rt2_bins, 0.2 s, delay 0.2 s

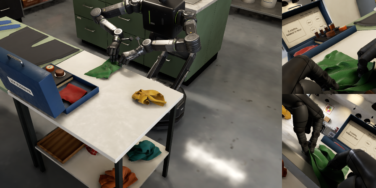R 500 -91 4, 49 28 -83, 79 27 56, 50, tips 15 14 124, 24 80 126, 6 80 126, -10 40 66, -21 39 59. L 535 1 27, 27 -41 -87, -87 28 -41, 0, tips 18 -41 125, 25 -51 126, 6 -50 125, -10 -43 55, -22 -42 51. Base. Camera 1798 1052 1044, -65 -45 -61, -59 81 3

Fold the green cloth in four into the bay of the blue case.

0 128 128 127 129 127 129 122 128 128 128 128 128 128 128 128 128 128 128 128 128 128 128 128 128 128 128 128 128 255 128 128 128 128 128 128 128 128 128 128 128 128 128 128 128 128 128 128
